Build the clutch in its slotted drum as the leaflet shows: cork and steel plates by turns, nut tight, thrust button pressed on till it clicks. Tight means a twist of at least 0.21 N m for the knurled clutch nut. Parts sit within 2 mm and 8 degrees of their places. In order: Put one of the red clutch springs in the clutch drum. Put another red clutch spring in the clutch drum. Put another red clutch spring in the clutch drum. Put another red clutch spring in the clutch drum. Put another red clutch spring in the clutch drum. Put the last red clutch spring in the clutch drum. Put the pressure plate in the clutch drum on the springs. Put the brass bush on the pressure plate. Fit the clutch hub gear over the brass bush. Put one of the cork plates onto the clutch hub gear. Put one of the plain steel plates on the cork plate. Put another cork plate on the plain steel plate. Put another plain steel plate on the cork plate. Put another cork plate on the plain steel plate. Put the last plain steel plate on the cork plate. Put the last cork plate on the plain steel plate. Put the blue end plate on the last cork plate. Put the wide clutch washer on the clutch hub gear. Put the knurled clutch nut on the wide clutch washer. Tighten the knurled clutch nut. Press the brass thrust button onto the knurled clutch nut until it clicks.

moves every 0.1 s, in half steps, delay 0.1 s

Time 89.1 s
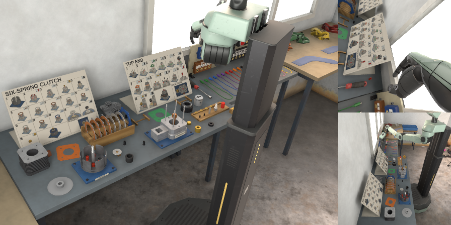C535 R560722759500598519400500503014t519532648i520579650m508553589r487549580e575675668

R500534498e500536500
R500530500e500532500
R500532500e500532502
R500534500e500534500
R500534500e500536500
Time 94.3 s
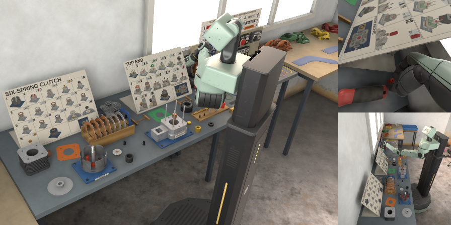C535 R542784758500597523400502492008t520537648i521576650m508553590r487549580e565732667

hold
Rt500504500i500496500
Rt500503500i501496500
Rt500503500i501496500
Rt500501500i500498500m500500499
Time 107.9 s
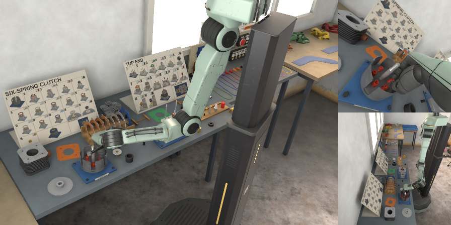C535 R442774552499599517453484587001t520542648i521570650m508554575r487551568e536726560

R498504500
hold
hold
hold
Rt501505499i501496499
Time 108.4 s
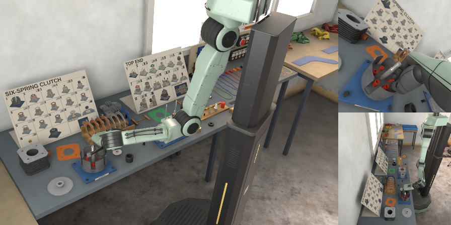C535 R442775552499598517453484587001t520542648i521570650m508554575r487551568e536726559

Rt499500500i500499500
Rt500499500i500501500
hold
Rt501499500i500501500
Ri500501500
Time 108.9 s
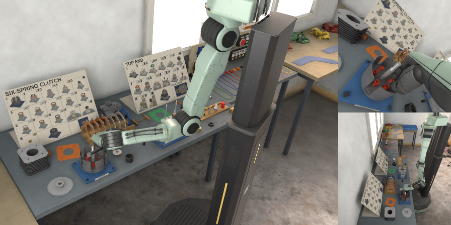C535 R442775552499598517453484587003t520540649i521571650m508554576r487551568e536726559

Rt500497500i499503500
hold
Rt500498500i500502500
hold
hold
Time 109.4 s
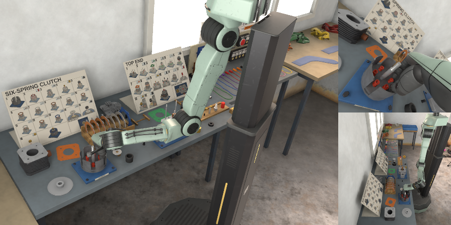C535 R442775552499598517453484587007t520538649i521574650m508554575r487551568e536726559

hold
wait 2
R502494500
R502490500
R500490500
R500490500t499499499
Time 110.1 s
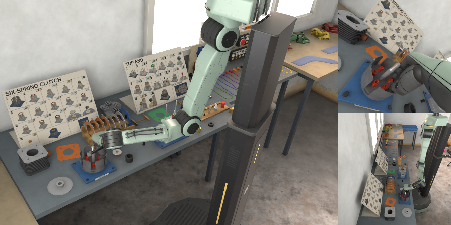C535 R442773552499598517453484587007t521538649i521574650m508554575r487551568e536726559

R500488500
R500486500t499500500
hold
Rm500500502r500499503
Rm500496505r500499506
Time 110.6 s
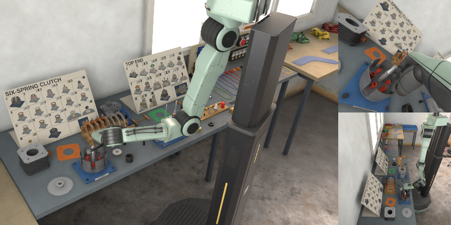C535 R442771552499598517453484587007t520538648i521574650m508554575r487551568e536726559

Rm500499508r500499506
R500496500m500500505r500499507
R500476500m500500504r500499506
R500454500t500499500i500501500m500502505r500498505
R496438496498500500500t500495500i499505499r500499503
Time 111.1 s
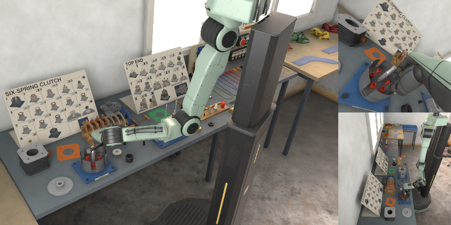C535 R442767552499598517453484587006t520538649i521575651m508552583r487549578e536726559

R487434489498498500500t500492500i499508499m500502504
R463460469494496502500t500489500i498510500m500500502
R439494445490494505500t500490500i499510500
R426512434489492507500m500499501
R422518430487490507500m500499501
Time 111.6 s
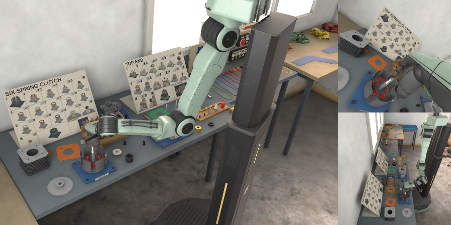C535 R432757543495599512450488586025t520526649i520586650m508553588r487548580e525722553

R422518430487488507500
R424516432487490507500
R424516432485490507500
R426522434485490507500
R446540450488492505500
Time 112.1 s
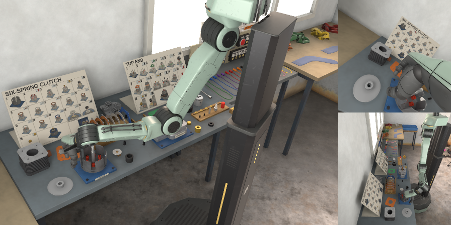C535 R410762524490599499443495582027t520524649i520588650m508552589r487548580e510713544

R468554471492494505500
R487556487
R498546498
R502526500
hold
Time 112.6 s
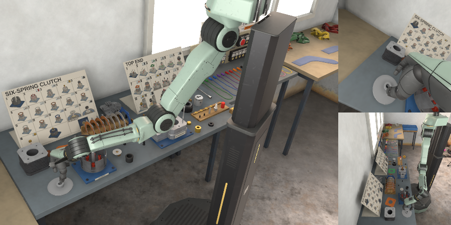C535 R404775518488599494440497580027t520524649i520588650m508552589r487548580e506710542

R500500500
hold
R500502502t500502500i500499500
R502514500i499500500
R504528498t500506499i500495499m500500499r500500499
R502532498t500501500i499500500m499500500r500500501
